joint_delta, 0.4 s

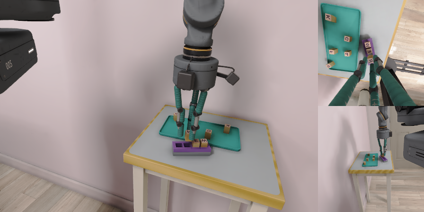R joints -39 56 50 111 -5 23 140, 519 1 69, 0 0 -100, 30 -95 0, 21. Torso joints 836. Base. Camera 311 -416 361, 26 86 -43, 96 -27 4

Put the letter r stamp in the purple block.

R498503523493505482512490 B500500500
